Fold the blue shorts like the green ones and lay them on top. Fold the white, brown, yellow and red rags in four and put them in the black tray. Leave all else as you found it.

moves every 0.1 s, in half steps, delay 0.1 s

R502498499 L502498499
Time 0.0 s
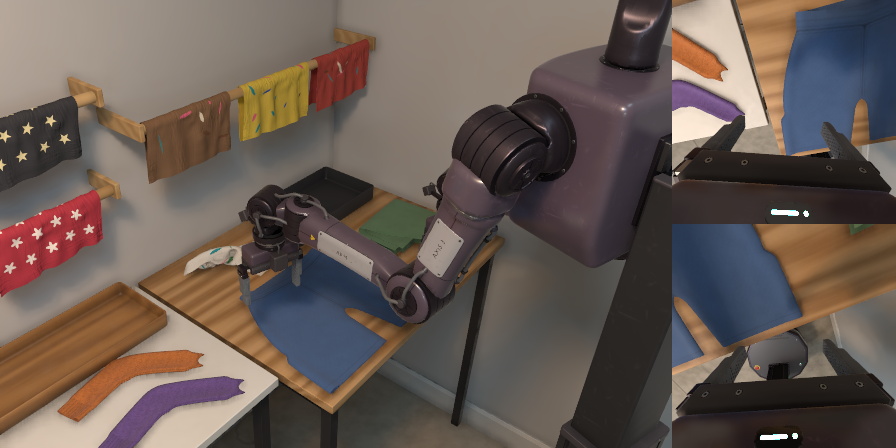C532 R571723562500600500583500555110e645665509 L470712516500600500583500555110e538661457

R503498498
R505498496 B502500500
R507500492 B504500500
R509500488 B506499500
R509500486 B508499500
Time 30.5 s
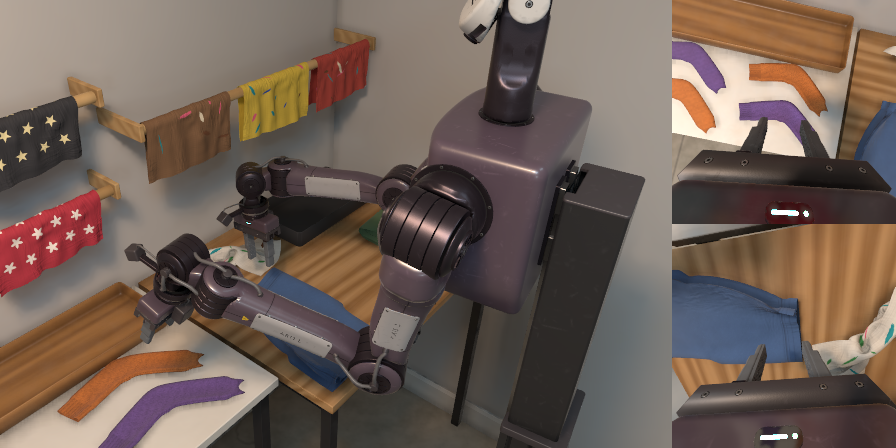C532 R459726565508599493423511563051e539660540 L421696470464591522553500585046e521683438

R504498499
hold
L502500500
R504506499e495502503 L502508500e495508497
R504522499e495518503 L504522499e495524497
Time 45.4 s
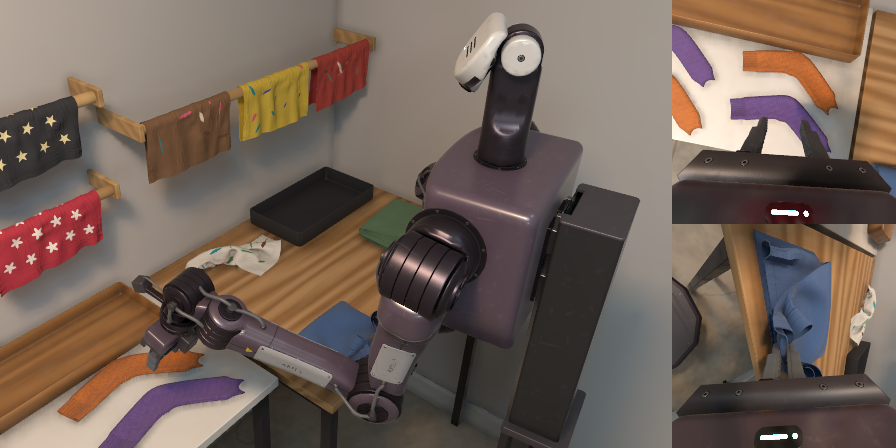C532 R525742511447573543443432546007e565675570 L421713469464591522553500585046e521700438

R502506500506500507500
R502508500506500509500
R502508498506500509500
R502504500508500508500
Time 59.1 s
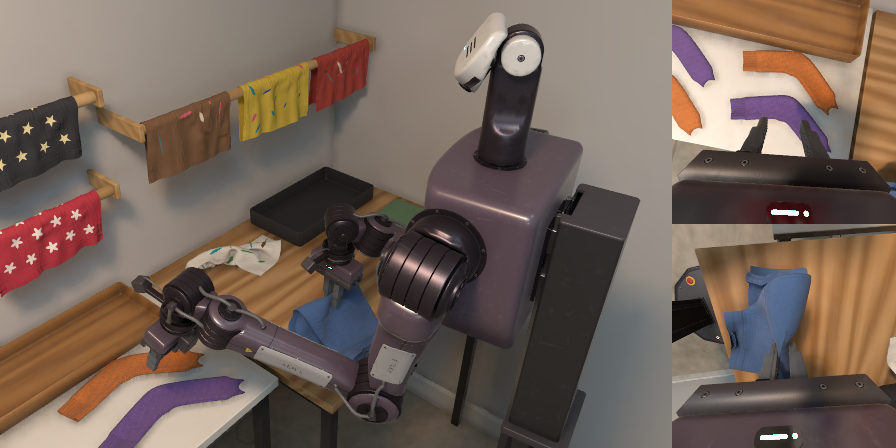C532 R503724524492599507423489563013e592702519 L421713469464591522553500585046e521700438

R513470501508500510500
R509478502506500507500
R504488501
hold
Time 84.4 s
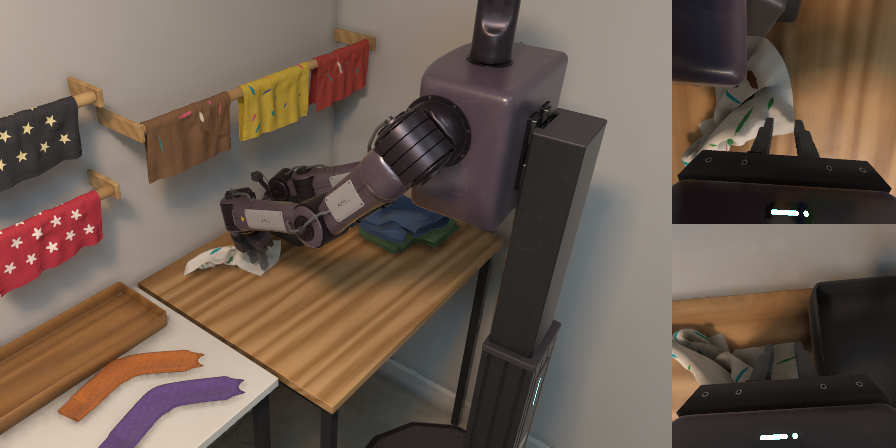C532 R453745623464588529563500578029e554665580 L456746587516597518574500433029e497662512

R504512499 L499514498
R504510499 L499514498
R503506497 L501512498
R503504497 L501510498
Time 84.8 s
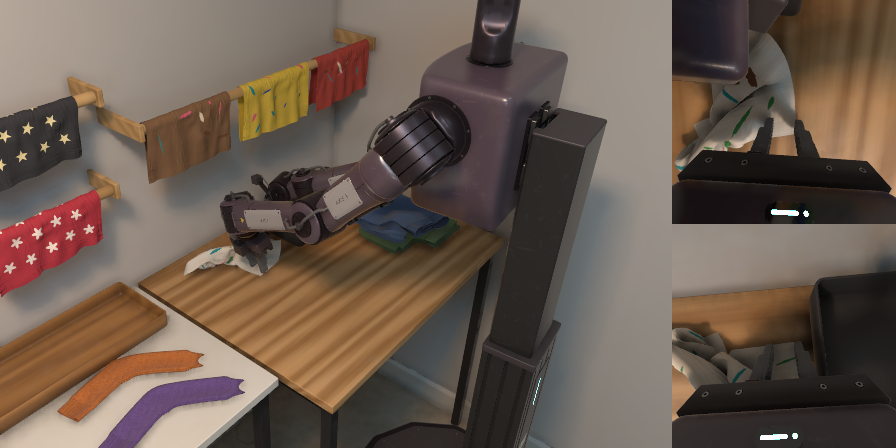C532 R452747623464588529563500578029e552664581 L456749587516597518574500433029e496661513

R506504498 L503508497500500500497
L505508494
L505506494
R502502499 L505504494
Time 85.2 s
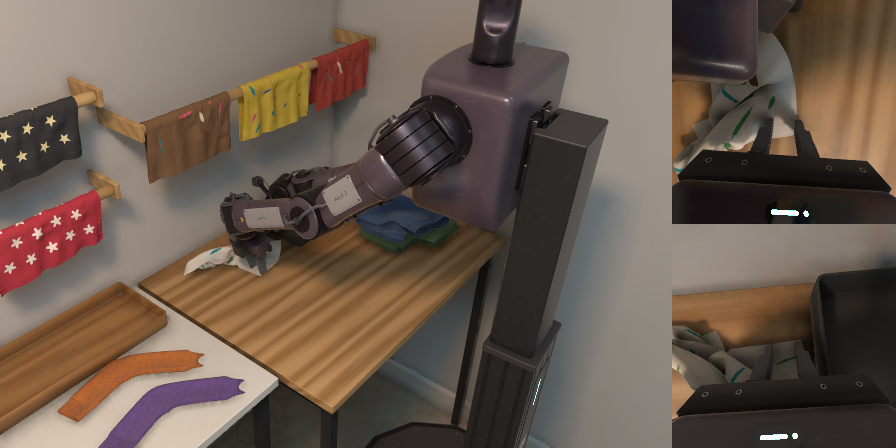C532 R453748623464588529563500578029e552664581 L455750588516597518574500433027e494659514

R502504499
hold
R502498499
R504500499 L505504494500500500503
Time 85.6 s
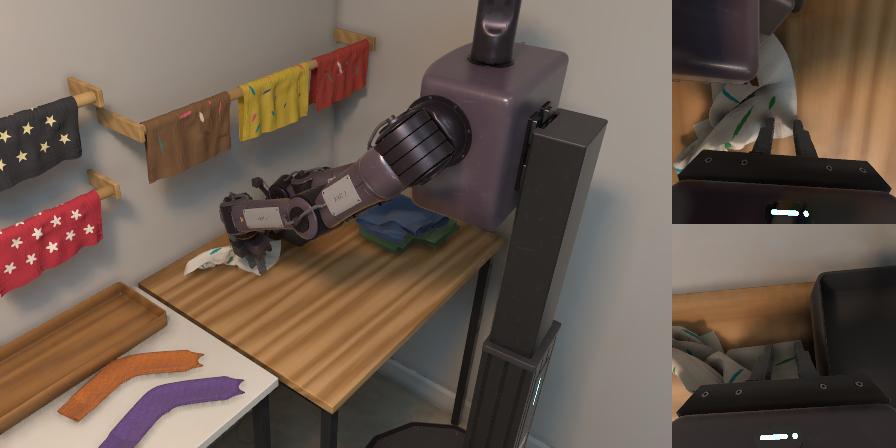C532 R453749623464588529563500578029e551663581 L455750588516597518574500433027e494659514

R502502499501500502497
R502502499500500500509
R504502499500500500504 L505502494500500500497
R504504499 L505504494
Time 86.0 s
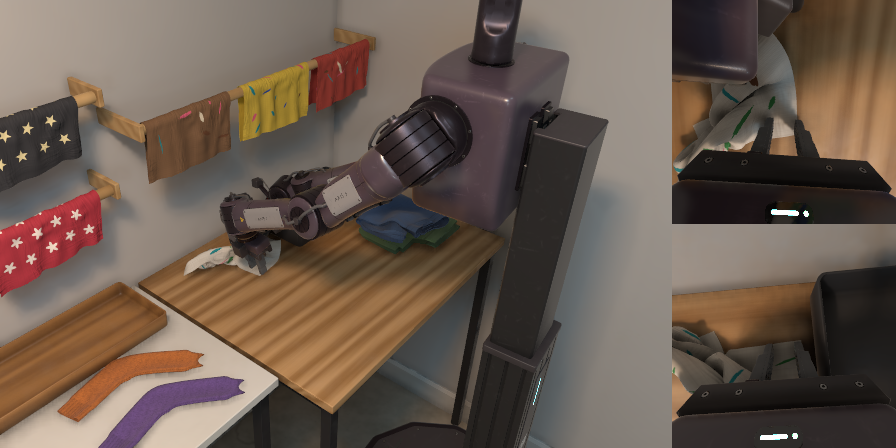C532 R452749623463588530563500578029e551663581 L455750588516597518574500433029e494659514

hold
L505506494498498501493
hold
L505504496499500498500
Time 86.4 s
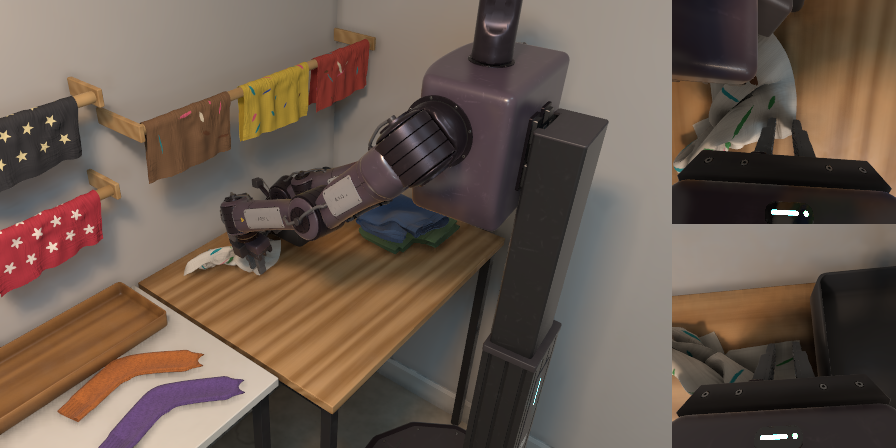C532 R452749623463588530563500578023e551663581 L455750588516597518575501433023e495659514

R505504496499500498496 L505504496499500498497
L505504496500500500500
hold
L505502494
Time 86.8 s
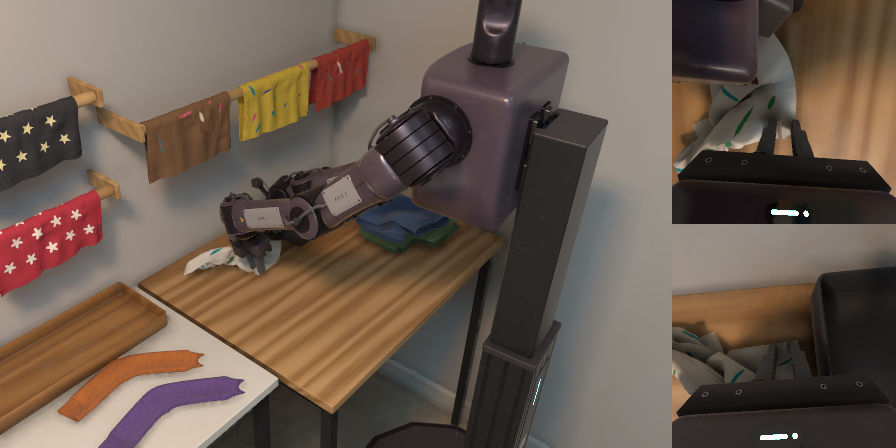C532 R452749623463588530563500578020e550662581 L455750588516597518574500433020e494659514

R506504498498500501496 L505502494500500500496
L505504494
L505504496
hold
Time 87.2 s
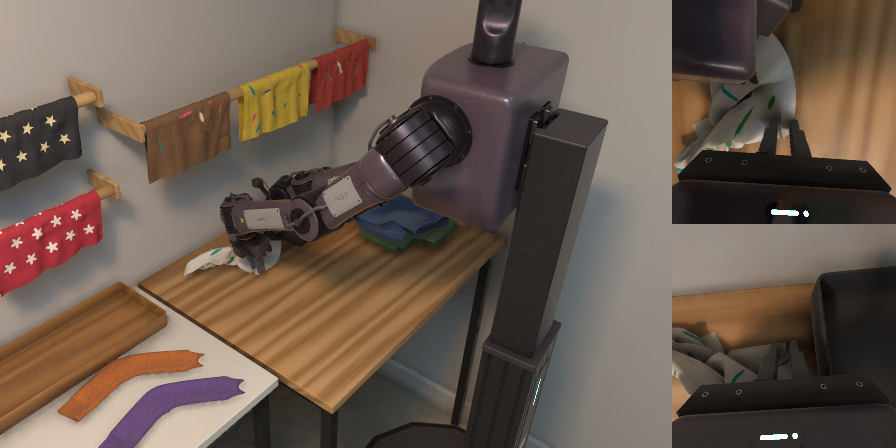C532 R452749623463588530563500578016e551663581 L455750588516597519574501433016e495660514

R506504498499500498497 L505504496499500498496
hold
hold
R505504496
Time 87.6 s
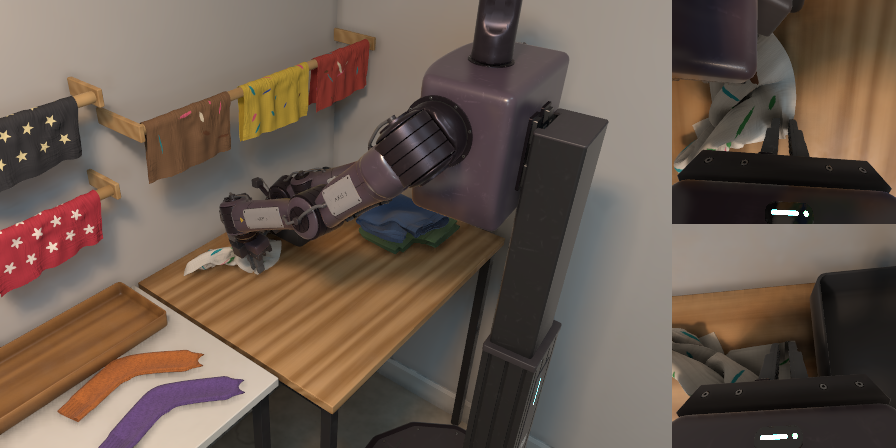C532 R452749623463588530563500578013e550662581 L455750588516597518574500433012e494659514

R505504496500500500494 L505504496500500500494
R505504496500500500494 L505504496500500500494
R505504496498500499495
L507502494
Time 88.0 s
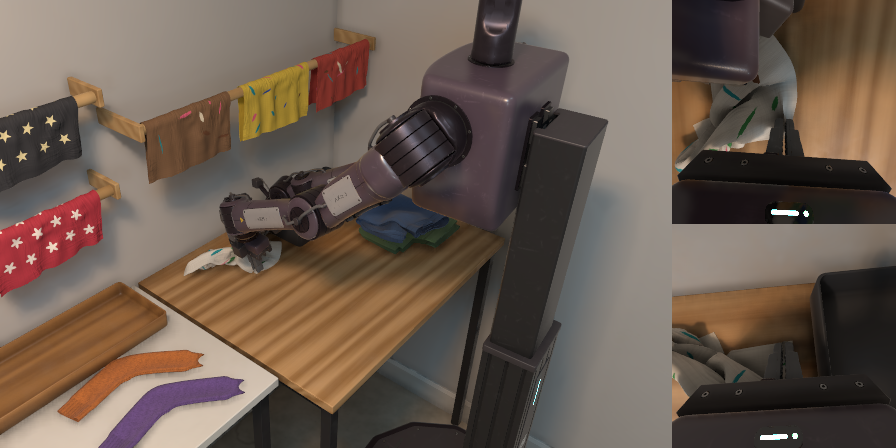C532 R452749623463588530563500578004e551663581 L455750588516597519574501433003e494659514

hold
L505504494
hold
hold
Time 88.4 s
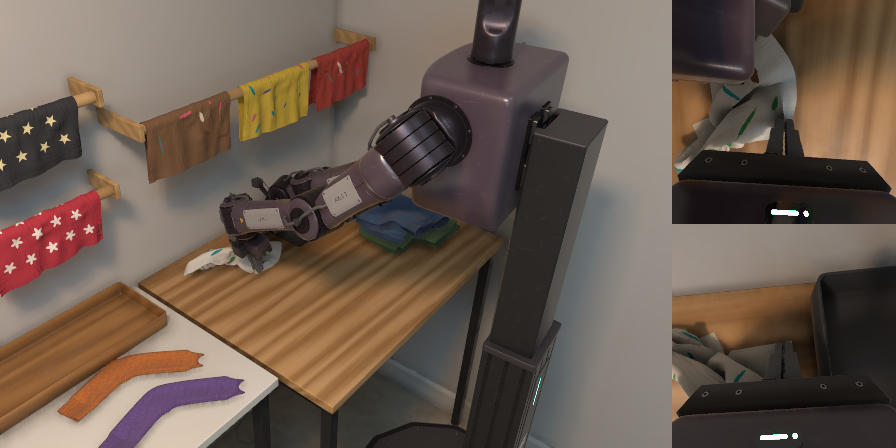C532 R452749623463588530563500578002e550662581 L455750588516597519574501433003e495659514

hold
hold
hold
hold
L505506494
hold
L505504494
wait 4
L505506494
R506506498
hold
L505504494
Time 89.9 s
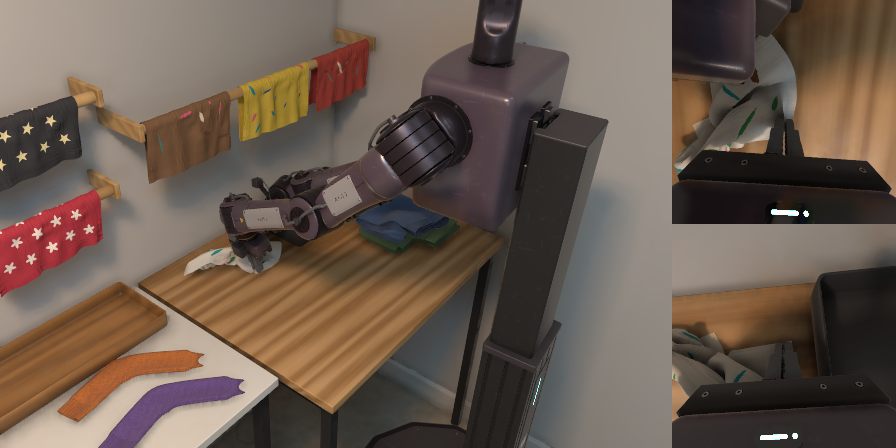C532 R452749623463588530563500578002e550662581 L455750588516597519574501433003e494659514

hold
R508504498 L505506494
hold
hold
hold
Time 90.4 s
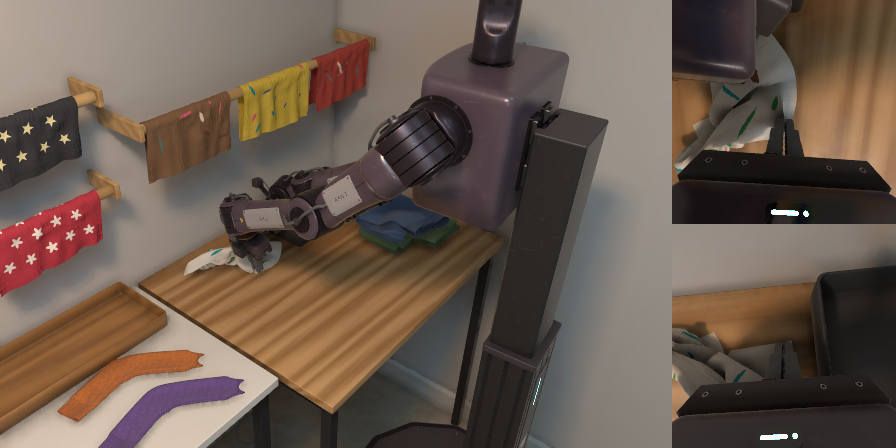C532 R452749623463588530563500578002e550662581 L455750588516597519574501433003e494659514

L505504494
R506506498
L505504494498500501500
hold
R506504498
L505506494
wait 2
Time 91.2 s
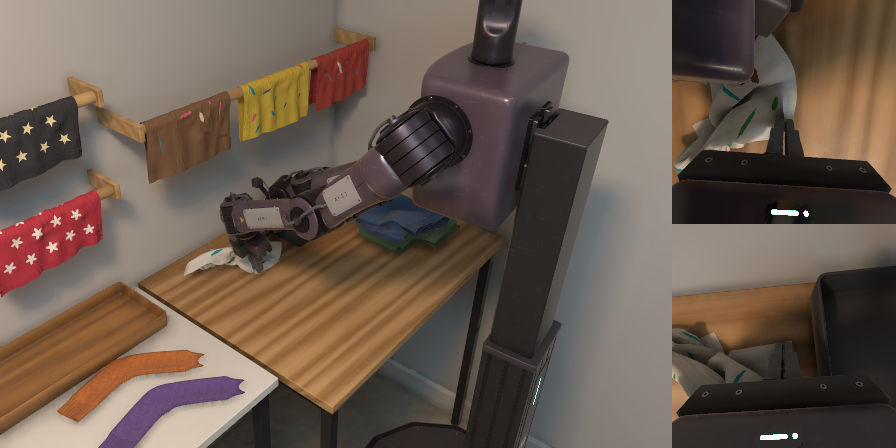C532 R452749623463588530563500578002e550662581 L455750588516597518574501433003e494659514

hold
L505504494
hold
hold
L505506494
hold
hold
R506506498 L505504494
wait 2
R508504498
L505506494
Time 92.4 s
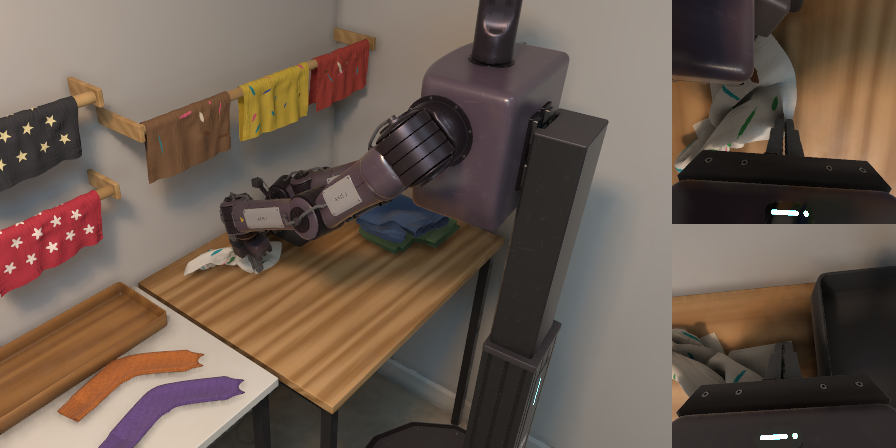C532 R452749623463588530563500578002e550662581 L455750588516597518574501433003e494659514

hold
hold
L505504494
R506506498
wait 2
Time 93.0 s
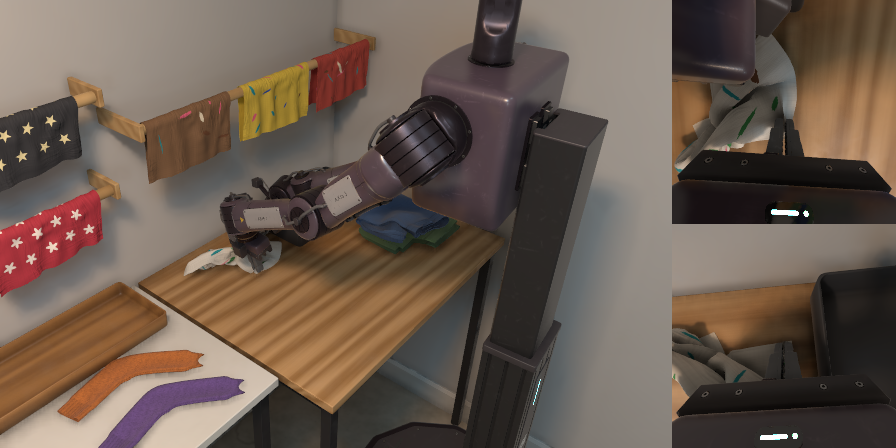C532 R452749623463588530563500578002e550662581 L455750588516597518574500433003e494659514

hold
hold
R511490495499504498500 L506492492
R516474491497512497500e518514497 L509478487499500504500
R518454489497518497500e518514497 L508458485500500508495
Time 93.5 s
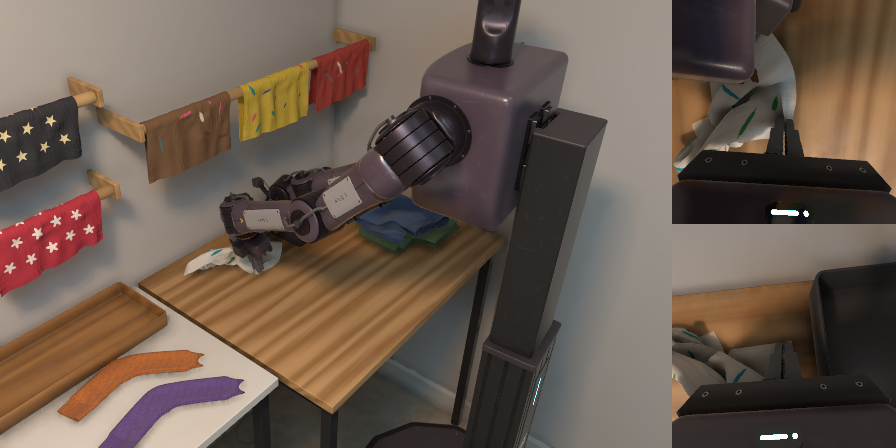C532 R453748622465589530565500576002e551663580 L455749587516597518574500433003e495660513

R523440487496524495500e516512497 L511446480498498509500
R527438484494526493500e511508503 L510444483498498509500
R525442486494526493500 L510450485500500508500
R524450491494526493500 L508454485500500508500
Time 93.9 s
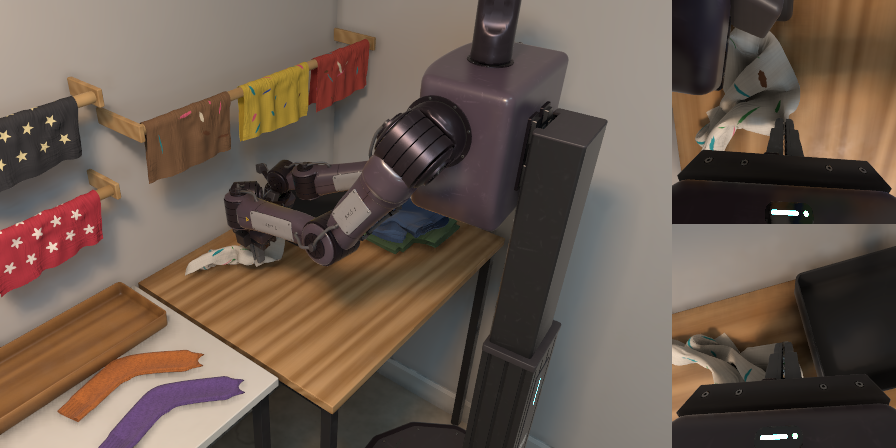C532 R458736619474591532578500563002e557668580 L457738583508598518575506434002e502668506

R526456488493526496500 L508458485498500509500
R528460488492526502500 L510460485500500508500
R530464487492524507500 L512464484502498508500
R530466489490524507500 L512466484502498508500
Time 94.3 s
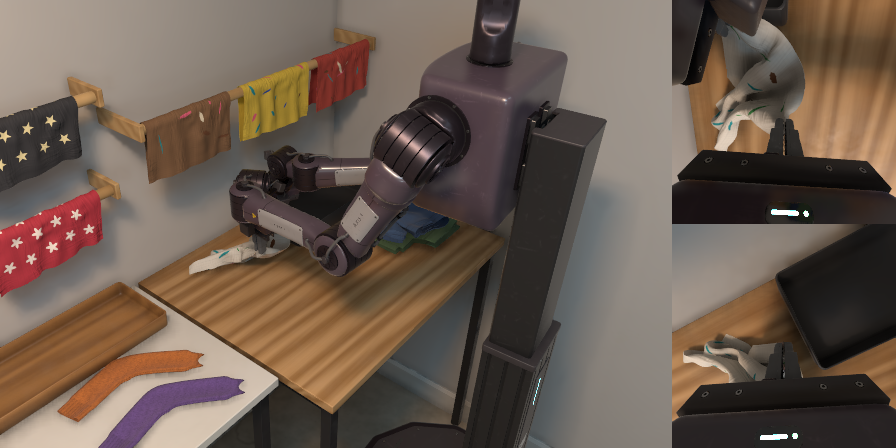C532 R463727617480593531588503547002e559669580 L458729580502598518575511434002e508672503

R531470491490524507500 L513468486502498508500
R529474494490524509500 L513472486504498505500
R531476493490524509500 L513474486504498507500
R534474494490524509500 L513474486502498508500
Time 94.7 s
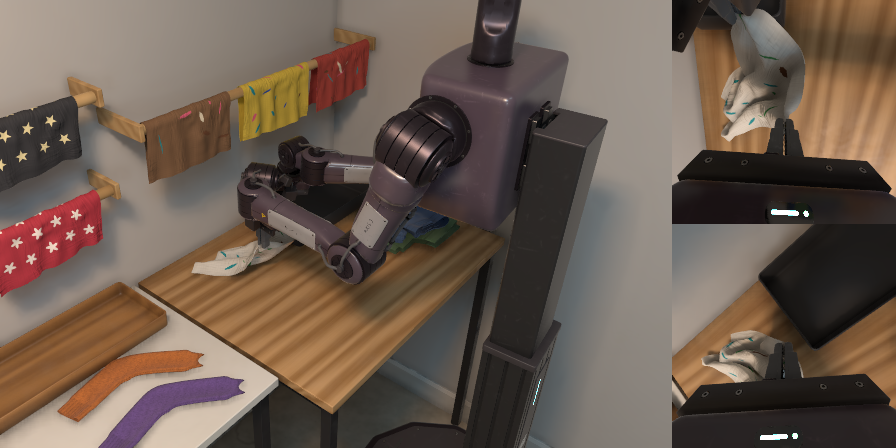C532 R469720615479594527595513529002e564672579 L461722577497598521575516436002e514675501

R535476492490524509500 L512474484502498508500
R533476492490524509500 L513474486504498507500
R534476494490524509500 L513474486504498507500
R534476494490522509500 L513474486502498508500
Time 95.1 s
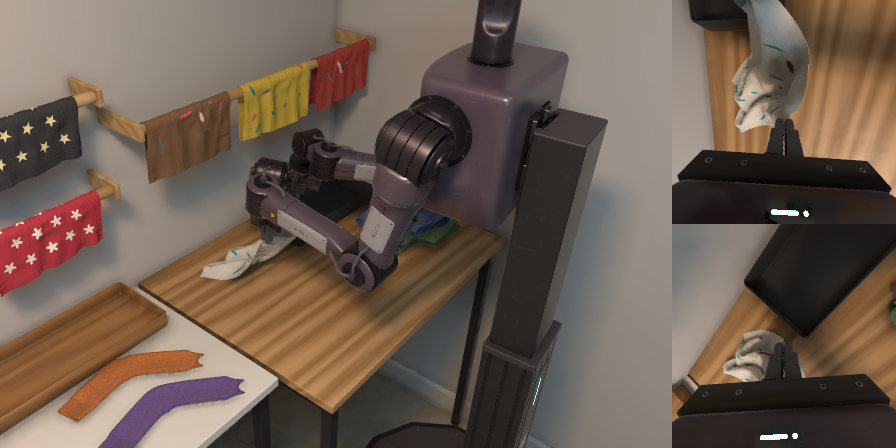C532 R476715613477594524597521510002e570675580 L463717574490597523575522438002e520677498

R536474494490522509500 L513474486502498508500
R535472492490524507500 L513472488504498507500
R535472490490524507500 L513470488504498507500
R533470490491524511500 L513466488505498509500
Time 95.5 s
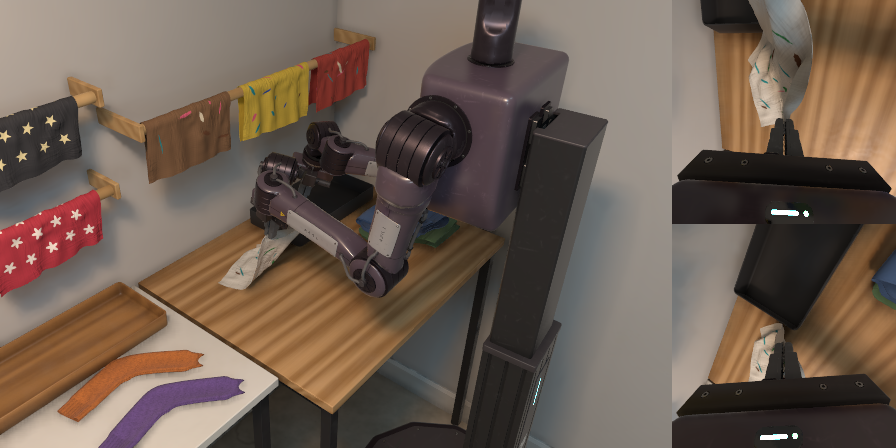C532 R484709612474594521596528491002e576676583 L466711571485595525574528439002e525679495

R533468490493524512500 L513464488505498509500
R532464487497524511500 L511464486505498509500
R532462487498524513500e533492549 L511462488507500508500
R532462489498524513500e536490546 L511460488507500508500
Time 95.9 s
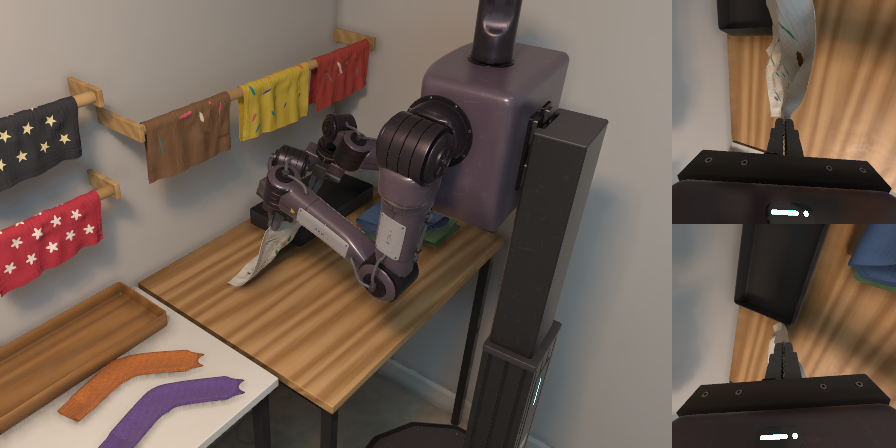C532 R491702609469593522589536473002e583676591 L468703568478593529573536442002e529679493

R533460486498524513500e535484550 L511458488507500508500
R533456484498524513500e533478555 L512456490507500508500
R533458484498522513500e526472559 L511456488507500510500e511504482
R531462485500520513500e517466558 L511460488507500508500e508504479
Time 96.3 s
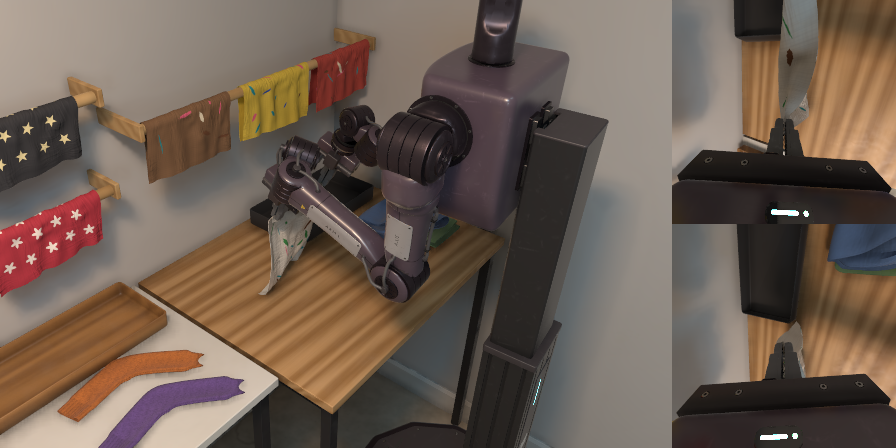C532 R498693606464589527578544456002e592672603 L470693566472590534570543444002e535680493

R525468486499518511500 L508466491506500507500e506502486
R519474488498514507500 L507472494506500505500e501502489
R514482492499510504500 L505480494504500505500
R507490496499506504500
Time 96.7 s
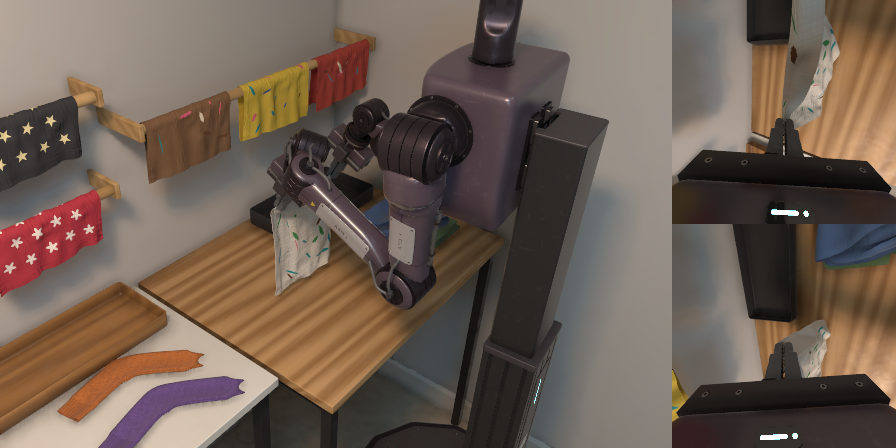C532 R503687604461587530569549447002e595665615 L472687565467587537568549446002e537680488

hold
R501498498500500500500
hold
L501498498
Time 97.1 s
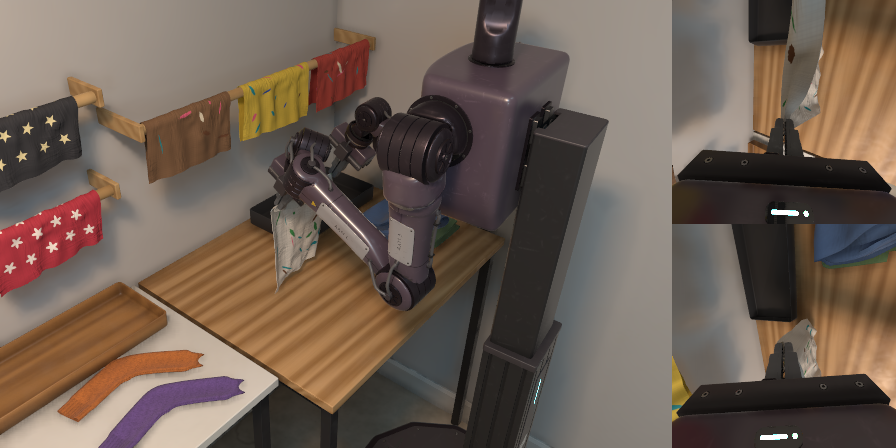C532 R504686604461587531568550446002e596664617 L472686565467587538568550446002e537680488

hold
R499498496
hold
hold
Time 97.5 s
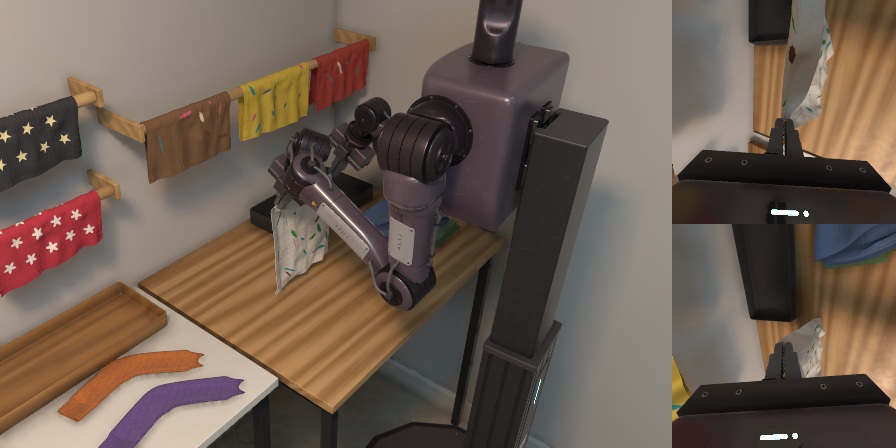C532 R503686604461587531568550446002e595664617 L472686565467587537568550446002e537680488

hold
hold
hold
R501488498e498490499 L501488498e499490502
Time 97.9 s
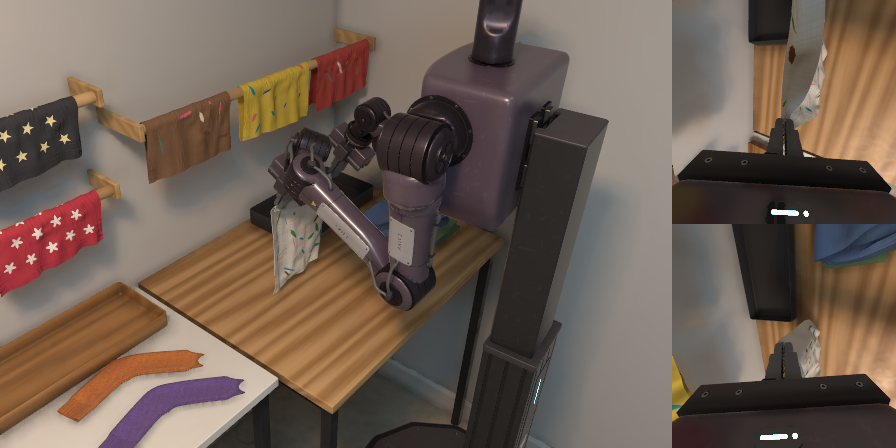C532 R503686604461587531568550446002e595664617 L472686565467587537568550446002e537680488

R501472498e498474499 L501472498e499474502
R501458498e496462499 L501458498e499462504
R501450496e496458501 L501450498e501458510
R501450496e496458501 L501450498e501458510
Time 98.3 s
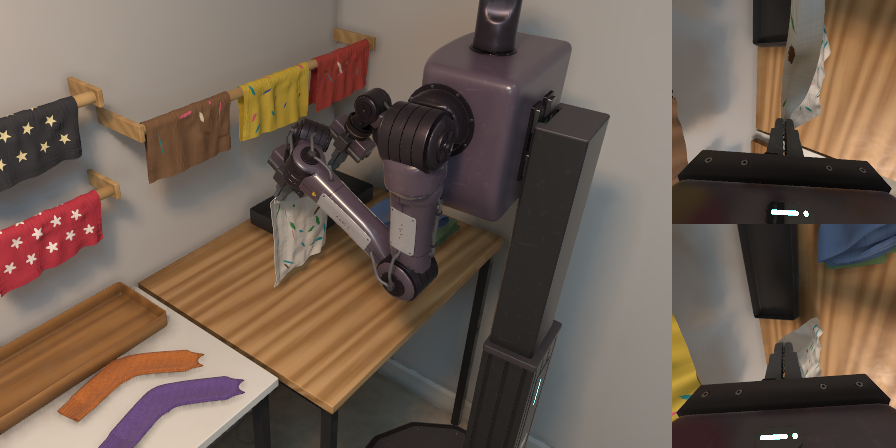C532 R503679604461587531568550446002e595658617 L472679564467587537568550446002e537675489

R501456498e498460499 L501456498e499458504
R501464498e500464494 L499464498e492460494
R501478498e503476489 L499478498e487470485
Re502492491
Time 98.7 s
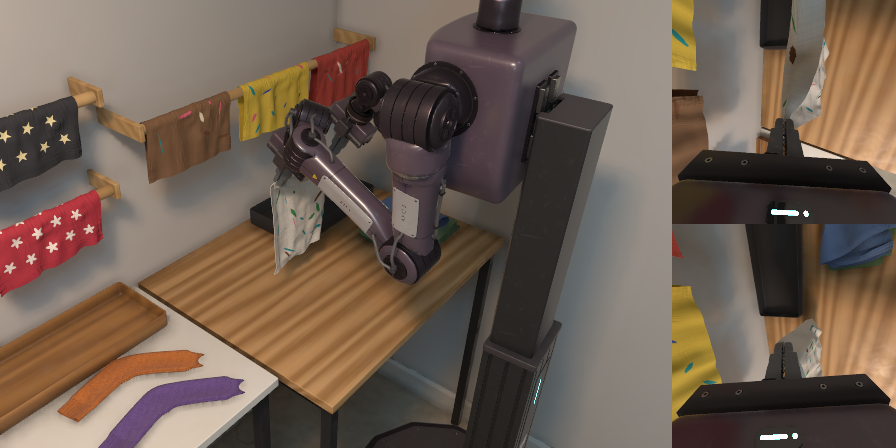C532 R503670604461587531568550446002e595649617 L472670565467587537568550446002e538666489

hold
hold
L502498499
hold
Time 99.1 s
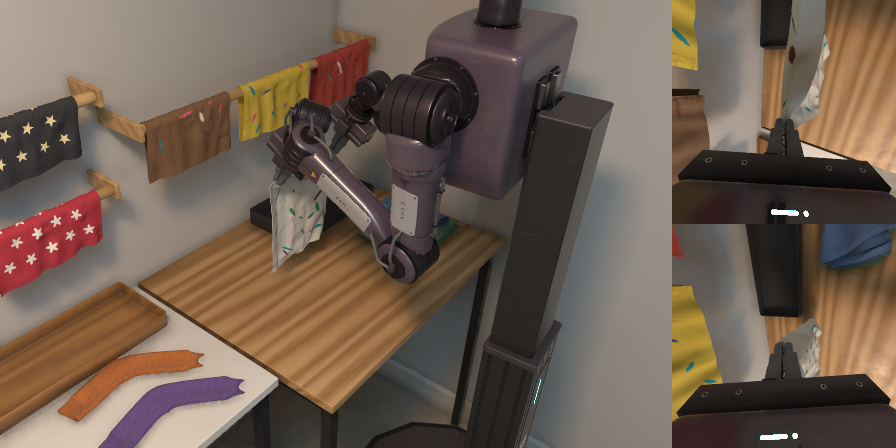C532 R503670604461587531568550446002e595648617 L472670565467587538568550446002e537664488

hold
hold
hold
hold
